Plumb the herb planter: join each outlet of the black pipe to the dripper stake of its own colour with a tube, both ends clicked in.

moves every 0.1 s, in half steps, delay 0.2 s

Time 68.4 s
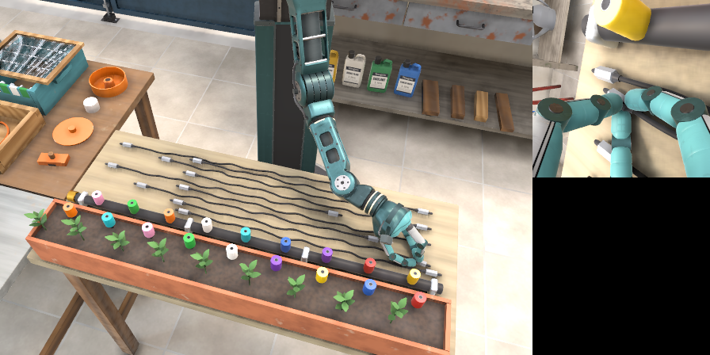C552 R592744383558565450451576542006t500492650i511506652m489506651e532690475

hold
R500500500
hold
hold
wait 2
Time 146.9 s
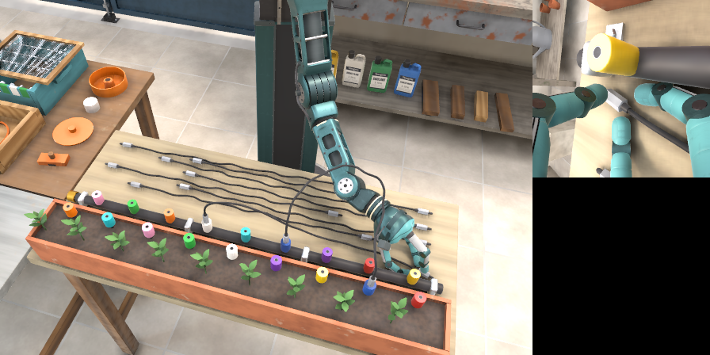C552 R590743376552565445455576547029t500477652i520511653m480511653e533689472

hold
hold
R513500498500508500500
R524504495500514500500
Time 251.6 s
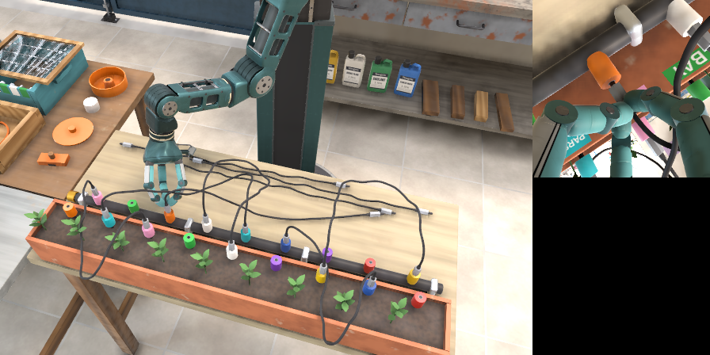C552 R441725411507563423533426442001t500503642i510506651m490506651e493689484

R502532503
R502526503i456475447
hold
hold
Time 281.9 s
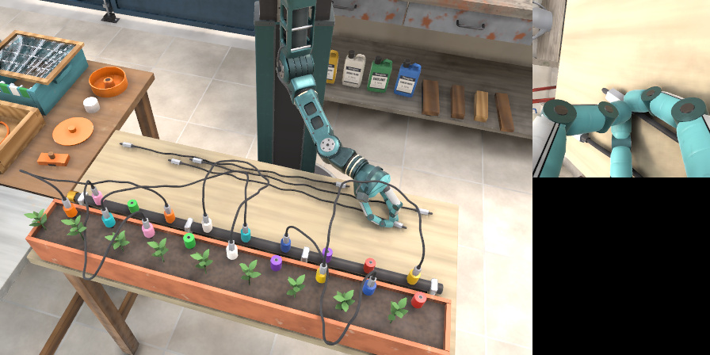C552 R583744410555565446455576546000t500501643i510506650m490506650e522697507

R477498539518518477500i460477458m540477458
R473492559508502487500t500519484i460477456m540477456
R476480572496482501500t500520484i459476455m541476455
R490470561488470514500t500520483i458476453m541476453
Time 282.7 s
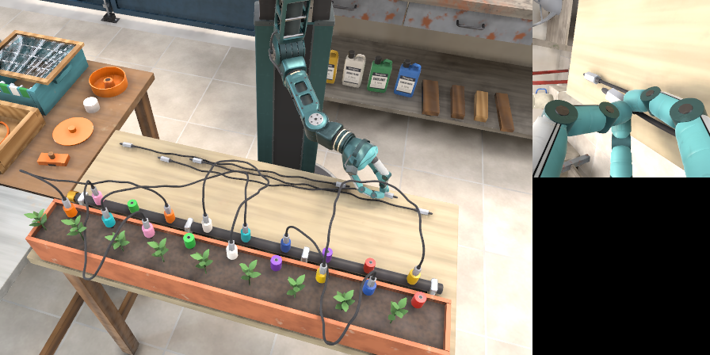C552 R579735428561565453450576541000t500502643i510506651m490506651e517695523

R526414501469454540500t500523480i456475447m544475447
R526402471458460538500
R521400440453466537500
R503416409461482545500
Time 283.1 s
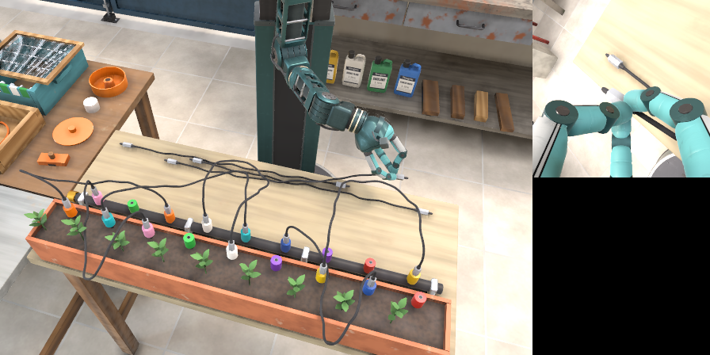C552 R583719431554573459421562506000t500502643i510506651m490506651e518696519

R481436388475500558500
R462452387490518561500
R451464392502534560500
R442478403508544556500
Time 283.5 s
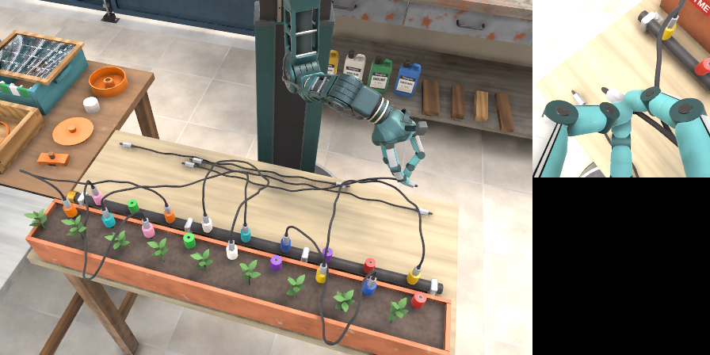C552 R581702410530578445405527486000t500502643i510506651m490506651e526696496

R436488415512550553500
R426506425514548554500
R417522437517544554500
R404546453521536556500
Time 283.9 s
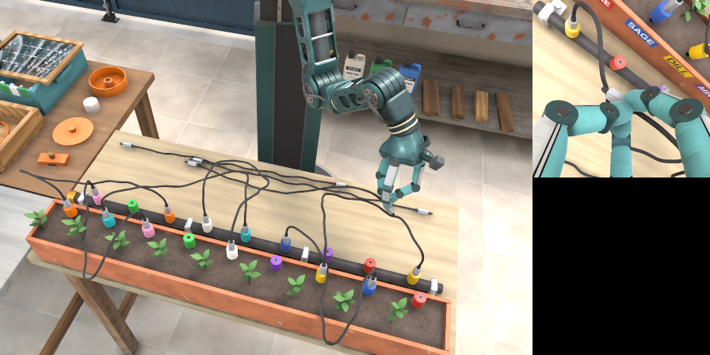C552 R566698390478584451403486519000t500502643i510506651m490506651e538688472

R400564468524524557500
R423568479528506546500
R452564485531492532500
R477560492527488520500
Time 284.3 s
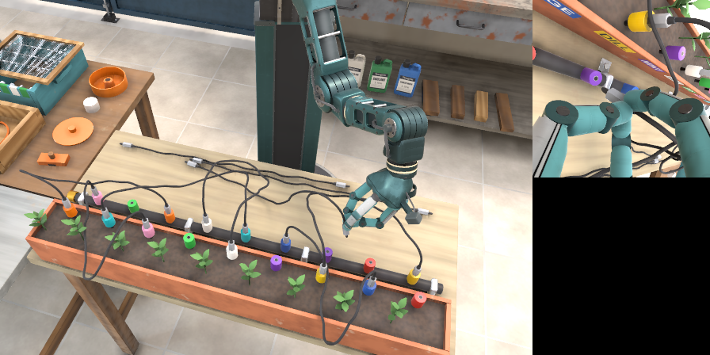C552 R545708382437573475423445534000t500502643i510506651m490506651e543680460

R494556499520488510500
R500536503
hold
hold
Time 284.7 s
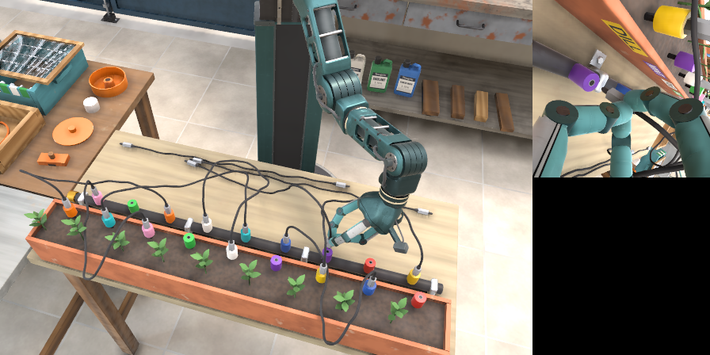C552 R541719380429568482430431517000t500502643i510506651m490506651e544675454

hold
hold
hold
hold
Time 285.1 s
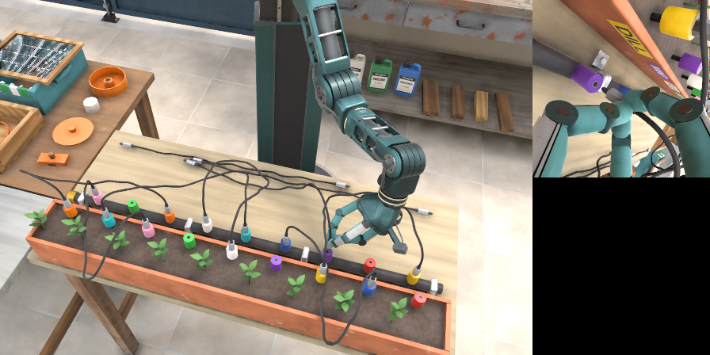C552 R541720381429568482429431517000t500502643i510506651m490506651e543676454

R501508502502500503500
R500516503503500508500
R500518500
R502516499
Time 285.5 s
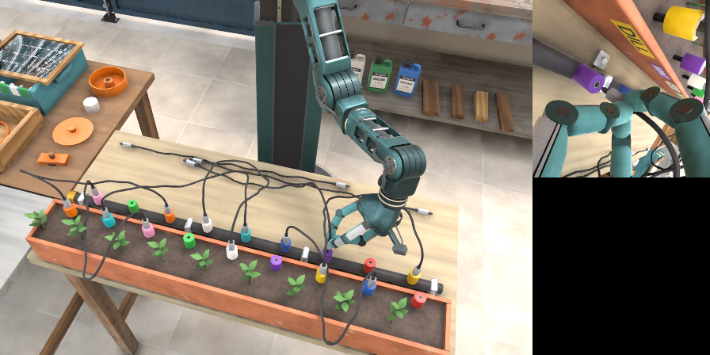C552 R541721381428567483430430516000t500502643i510506651m490506651e544676454

R500514500
R501512502
R501514502
R501520502
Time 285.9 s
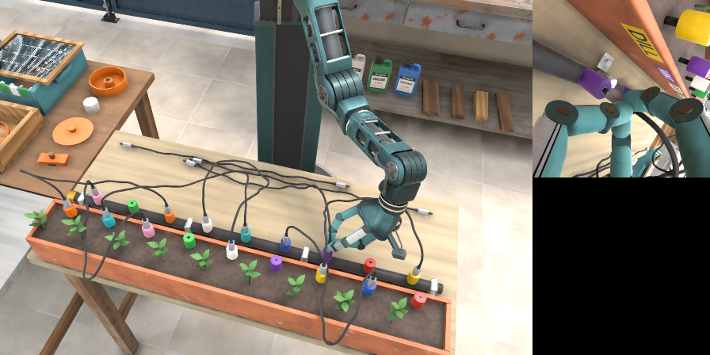C552 R541724381427566483432429516000t500502643i510506651m490506651e544675454

R502526503
R502526503
R502530503
R500534503
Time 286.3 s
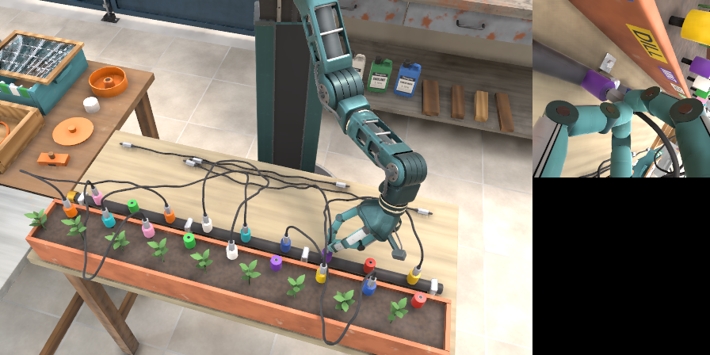C552 R541725381426565482432428517001t500503643i510506651m490506651e545675454

R498534501
hold
hold
R501512502503500498500t500520481
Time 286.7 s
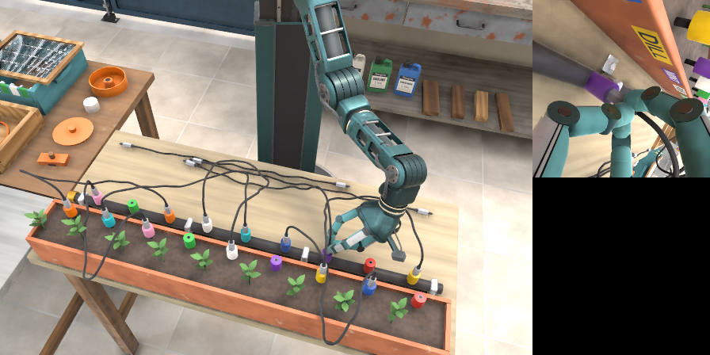C552 R541727381426565482433428517002t500504642i510506651m490506651e545675454

R500500500502500499500t500512490i463478463m537479463
R503498500t500491503i486492489m514492489
R510494503t500476509i507504500m493504500
R538486512t500475509i510506501m490506501
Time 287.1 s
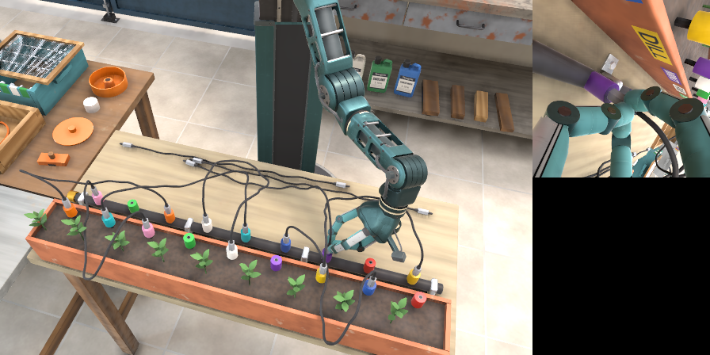C552 R541727381426565483433428517002t500503643i510506651m490506651e545675454

R569472519i511506502m488507502
R581446523i506504502m493504502
R581420523498498501500i502501501m498501501
R573398526497494507500
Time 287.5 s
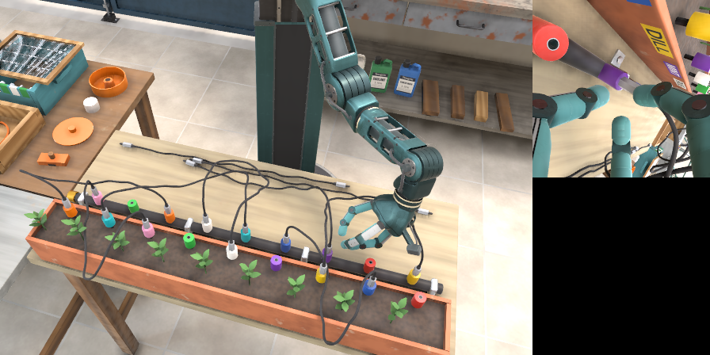C552 R551722384426565482432428516029t500478652i520511652m480512652e549674454

R555390532493486515500m501499500
R518406541490472530500
R481430549487460544500i499500500
R452454550488454551500
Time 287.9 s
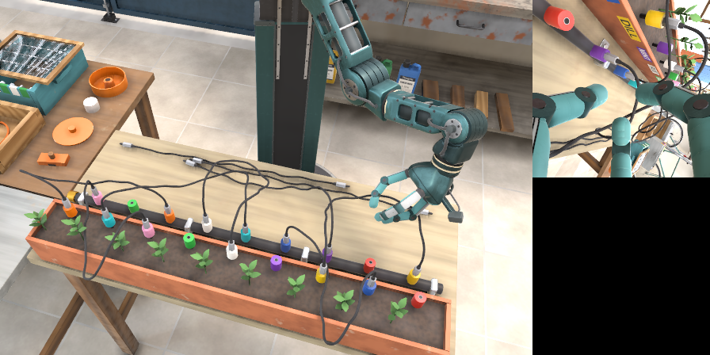C552 R565700389424559473437424514030t500477652i521512653m480512653e558670456

R436470549493452555500
R430482546502456558500
R429490544509458560500
R429500542515462561500
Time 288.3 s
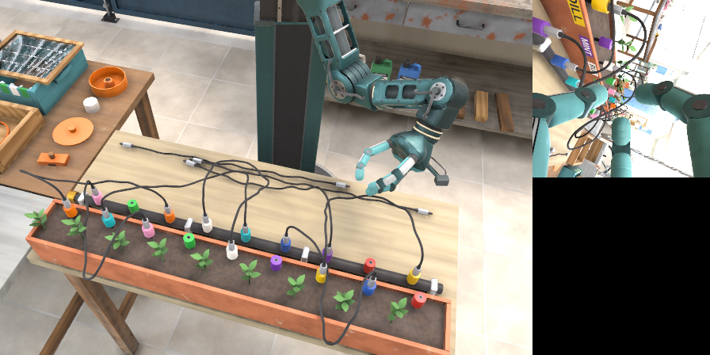C552 R555690399422527443466406502030t500477652i520512653m480512653e553683473

R432508539522466561500
R433512534526470560500
R432516532531476559500
R432518532535480559500
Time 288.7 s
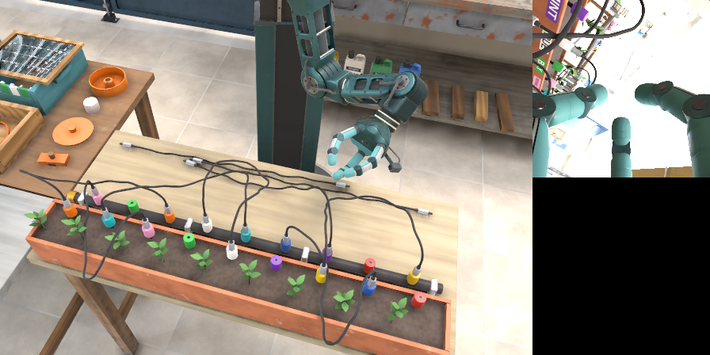C552 R540689408435505424511402484030t500477652i520511653m480512653e538693490

R436520531540482558500
R436520531543484555500
R437522533546488553500
R437524533548492552500
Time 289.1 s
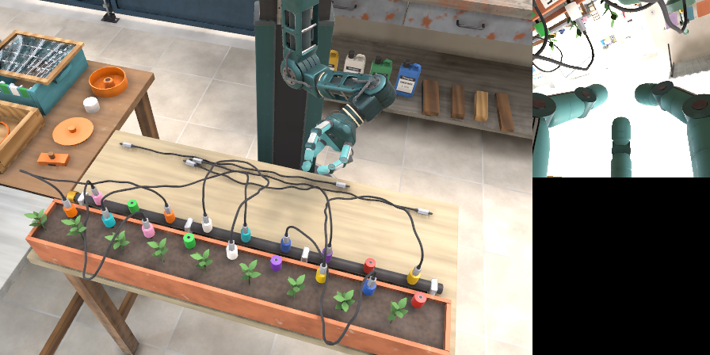C552 R526693414447502415554424464030t500477652i520511653m480512653e525697502

R439524532551494550500
R439524535554496547500
R440526536556500543500
R442526540558502539500
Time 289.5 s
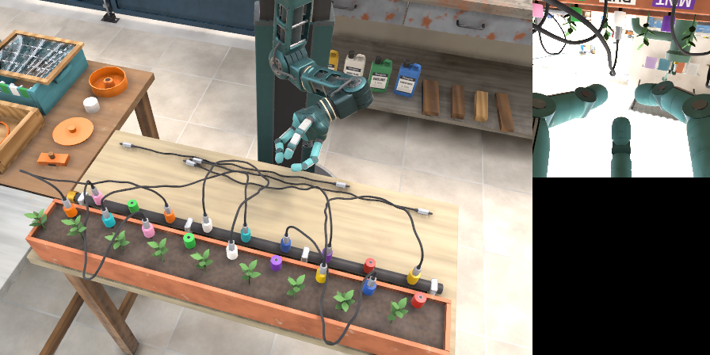C552 R513698422450515415578466448030t500477652i520511653m480512653e517696512

R443528541561506537500
R442528542562508534500
R441530545564510530500
R442532550568514525500
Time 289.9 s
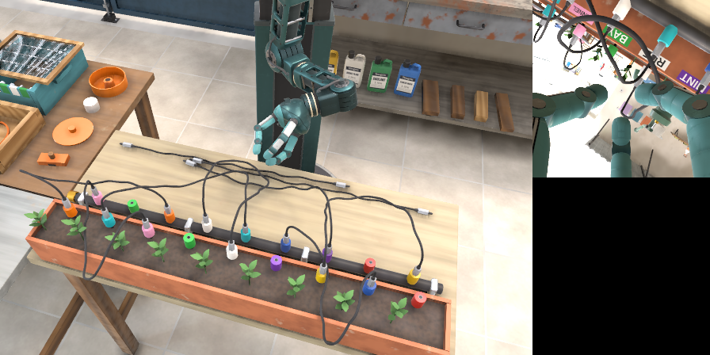C552 R500705431441536428580515442030t500477652i520511653m480512653e514695518

R444534553567518521500
R446536552566518516500
R447540546568518512500
R445542540569518507500
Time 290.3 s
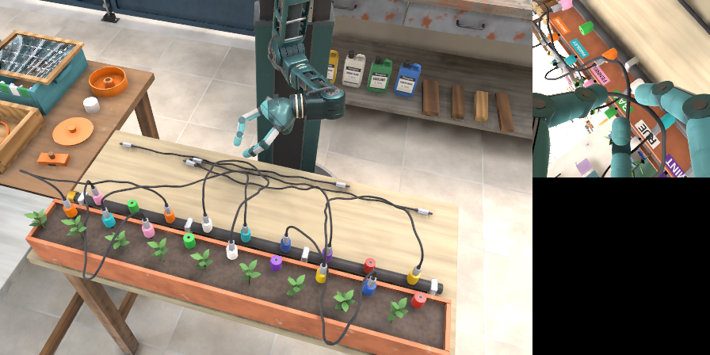C552 R487712444427554458568555452030t500477652i520511653m480512653e516695520

R445546533568518502500
R439550522562516497500
R439552512550512494500
R444548508528508494500
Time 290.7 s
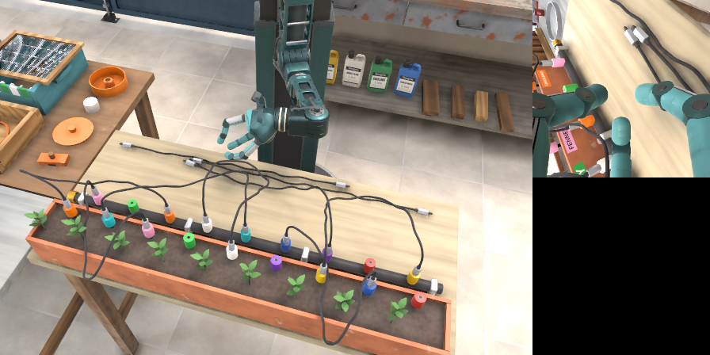C552 R475722453423563499562575477030t500477652i520511653m480512653e520696516

R453540507510502497500
R474524504
R494508502
hold
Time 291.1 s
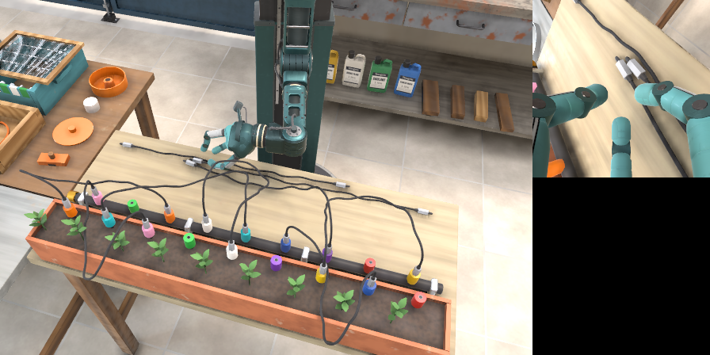C552 R464732456425565515564576489030t500477652i520511653m480512653e522697510

hold
R500500500
hold
R495510494498494494500
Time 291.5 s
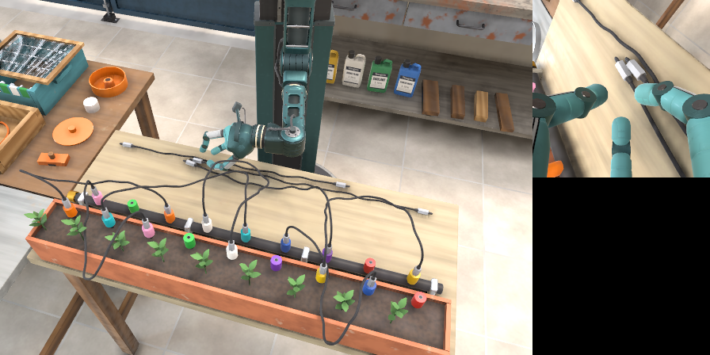C552 R464732456425565514564576489030t500477652i520511653m480512653e522697510

R488528479497482482500
R482542479496480481500
R481544491497488490500
R486536498
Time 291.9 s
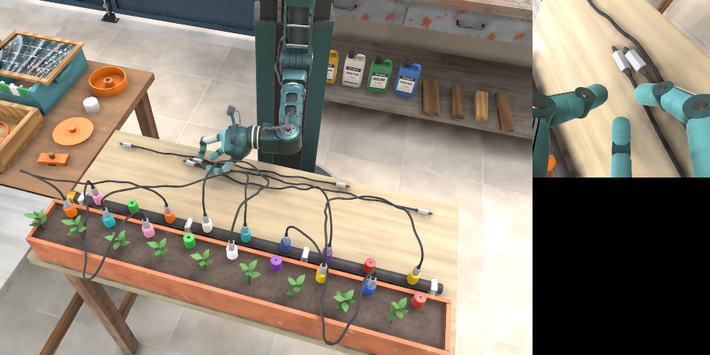C552 R462736453430571507570571493030t500477652i520511653m480512653e522697512

R494522499
R489510495
R473504490
R463502487
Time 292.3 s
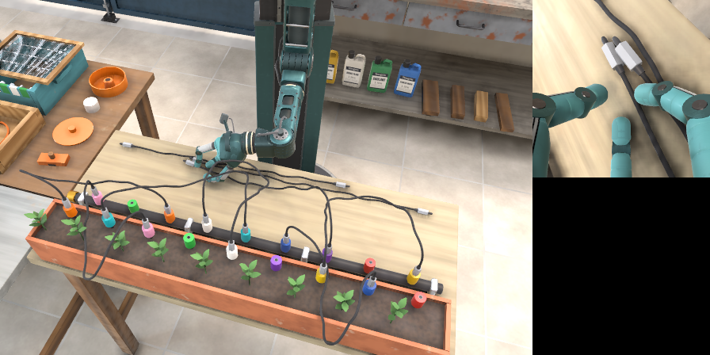C552 R459743452431573505572569495029t500477652i520511653m480512652e523696512

R469502491499498506500
R474502494500496510500
R476502495500496510500
R476502498500496510500
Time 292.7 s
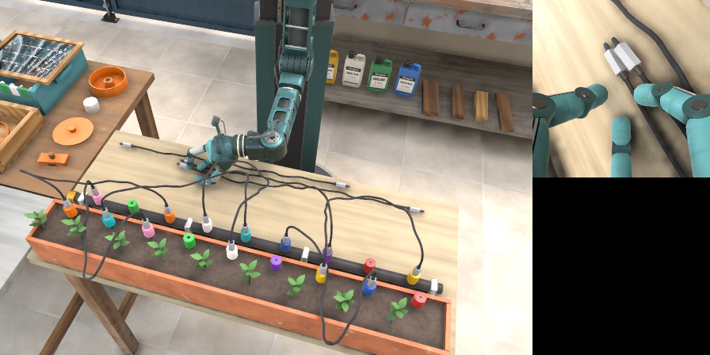C552 R453743450430571504571570495029t500477652i519511652m480511652e522697509

R476502498500498510500i501501500
R480502497500498510500
Ri502501501
hold
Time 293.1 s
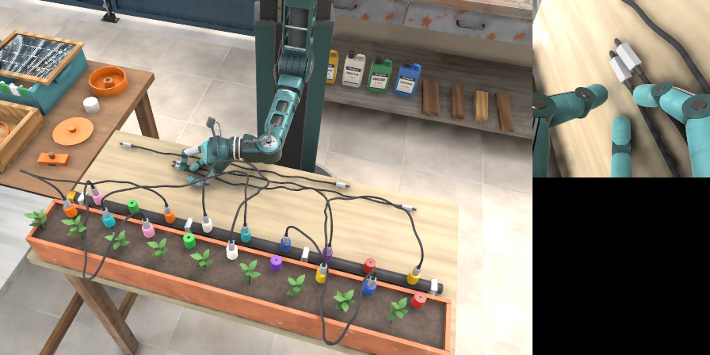C552 R448743450425566503566575497028t500477652i519511652m480511652e522697507

hold
R493500500500500483500i503501501
R488500501500500466500
R487500499498500460500
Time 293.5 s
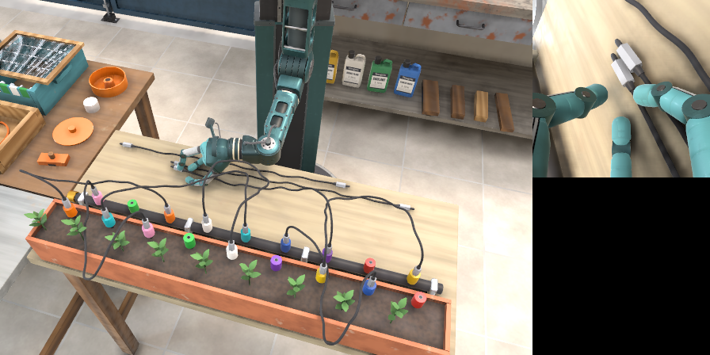C552 R447743449425566503566575498028t500477652i519511652m480511652e522697506

R489502495499498461500
R491502487500496476500
R491502477499496496500i502501501
R490504475499494513500i502501501
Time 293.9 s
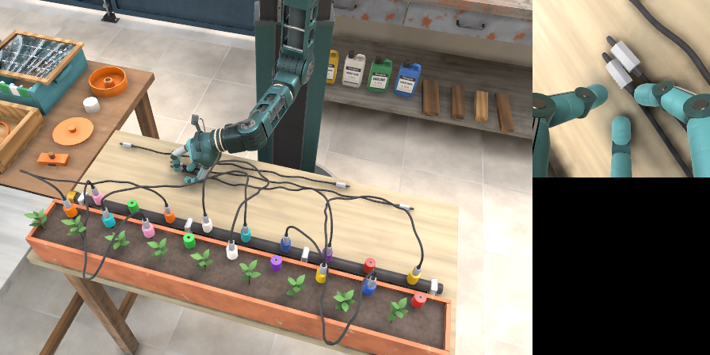C552 R446743449446584501584554497029t500477652i520512652m481511652e522697506

R491504477499492526500
R493504480497490534500
R493504487497490537500
R494502492498492528500
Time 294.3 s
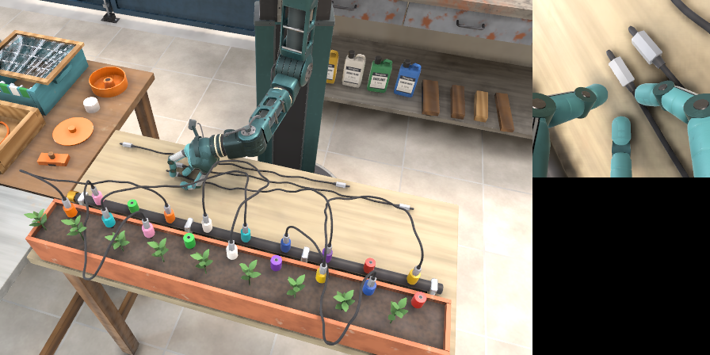C552 R443743444437578499578563501029t500477652i520512652m481511652e521697504

R495502496497494517500
R496502498499496508500i501501501
hold
hold
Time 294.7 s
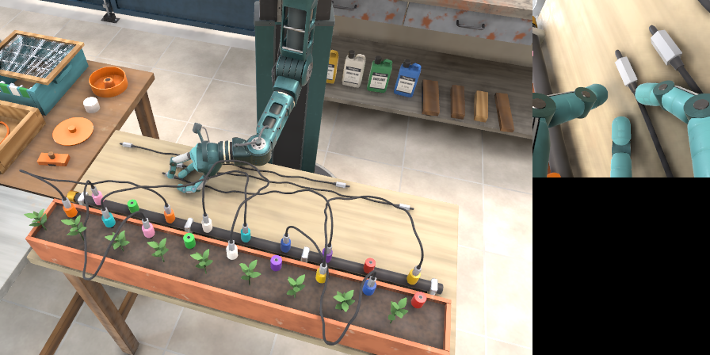C552 R442743443425565495565576504030t500477652i520512652m480511652e521697504

hold
R500496500
R497494502
R485492516500502500500i499500500
R474494529500504500500
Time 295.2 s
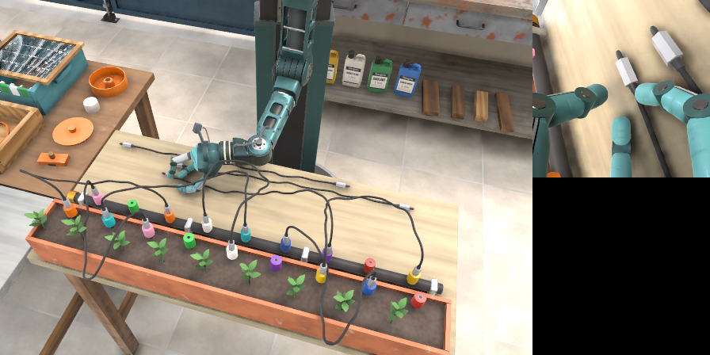C552 R442743443424565494565576505030t500477652i521512653m480511652e521697504

R482498523i499499499
R494500509
hold
hold
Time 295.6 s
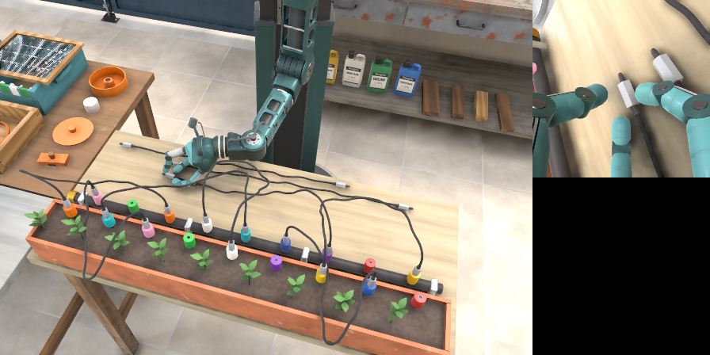C552 R438742447424565496565576504030t500477652i520512653m480511652e522697506

hold
R496506498
R493512497
R494510499500500503500
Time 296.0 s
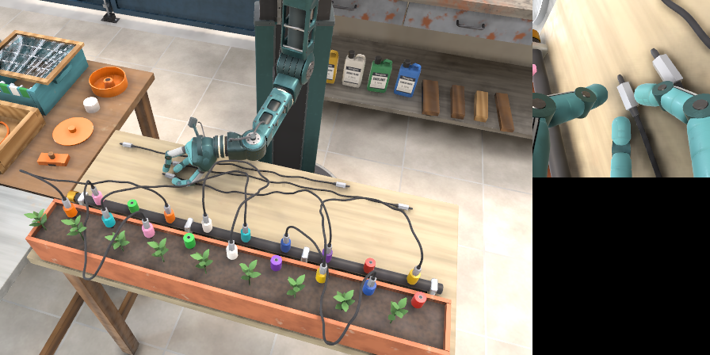C552 R438742447424565496565576504029t500477652i520511652m480511652e522697506

Rt500502500i498499500m502499500
R500504500500500500500t500503499i496498498m505497498
Rt500513494i484491491m517490491
Rt500526485i469482478m531482477
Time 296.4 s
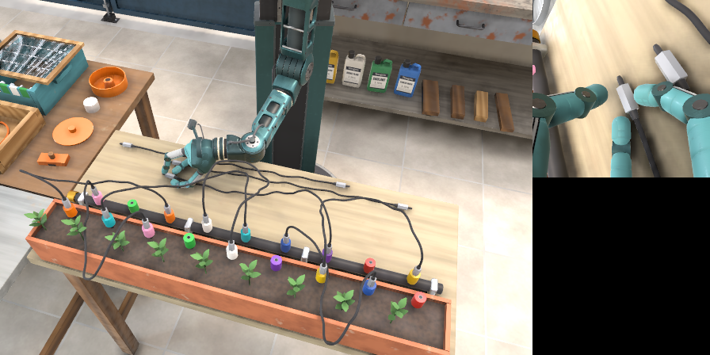C552 R437743447423564496564577503028t500478652i519511652m481511652e521697505

R499502498t500528483i468481474m532482473
Rt500517489m530482474
R500502500t500510495i469482473m532482472
Ri468481472m533481471
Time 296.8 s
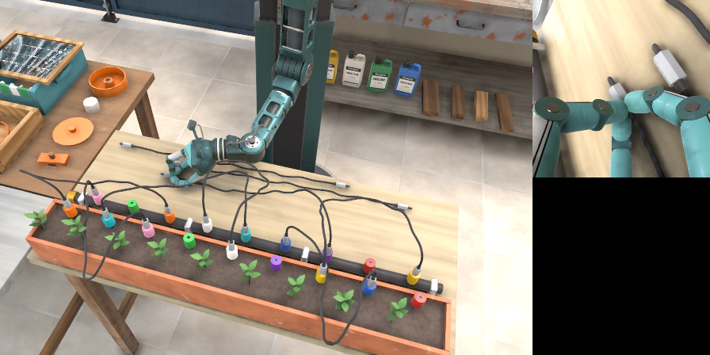C552 R437744447424564496564576503000t500500641i511506648m490506648e521697505

Rt500511494i466481470m534480469
Rt500512492i465480468m535480467
Rt500514490i464479465m536479464
Rt500515489i463479463m537478462
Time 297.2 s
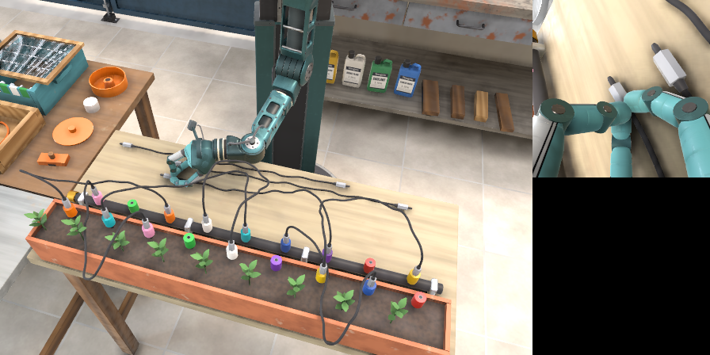C552 R437744447424564496564577503000t500501642i510506649m490506650e521697505

hold
Rt500516488i462478461m539478460
Ri461478459m539477458
R498502501t500517487i461477458m540477457
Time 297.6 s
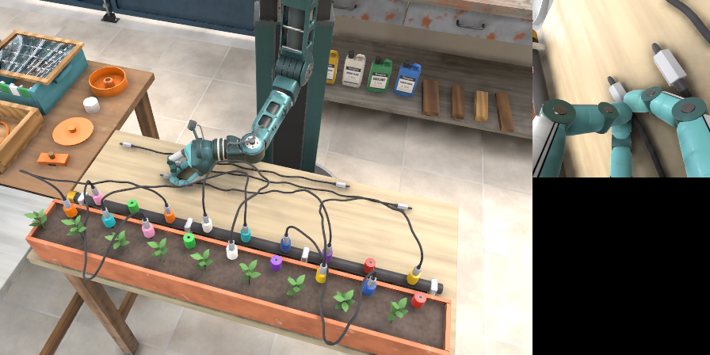C552 R437744447423564496564577503000t500501642i510506650m490506650e521697505

R500482503t500518486i460477457m540477456
R503456508t500518485i459477455m541476454
R516436515496502498500t500519484i459476454m542476453
R533426525492506496500t500520483i458476452m542476451
R560422528479512488500i458476451m543475450
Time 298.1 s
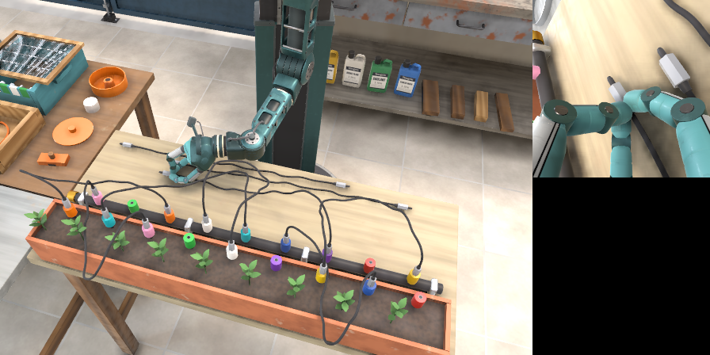C552 R437739448424564496564576503000t500502643i510506650m490506651e522697507

R585424522463518480500t500521482i457475450m543475448
R601432510454522471500i457475448m543475447
R607442501451522464500
R607450491449518458500
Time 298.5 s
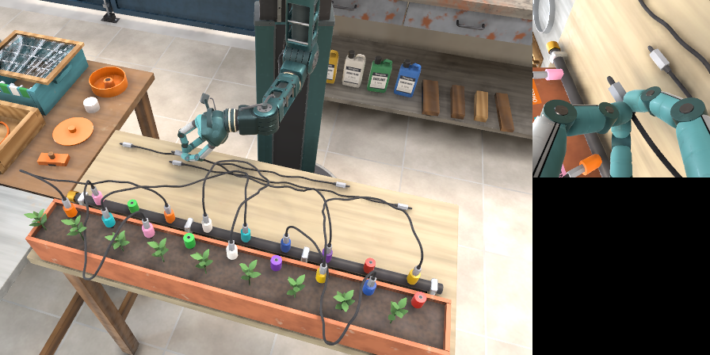C552 R450723452429570491570570486000t500502643i510506650m490506651e526696517

R608454481448512456500
R606456465448508456500
R603458448445504456500
R593458427445500458500
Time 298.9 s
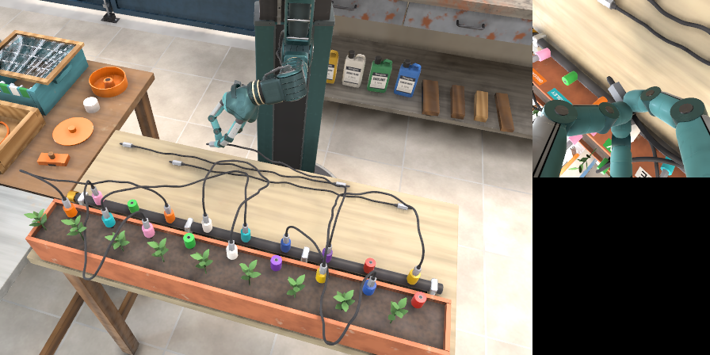C552 R474712450448580469582536455000t500502643i510506651m490506651e523695521

R584458412449500460500
R575456399450502462500
R566456393452504461500
R559458388456508460500
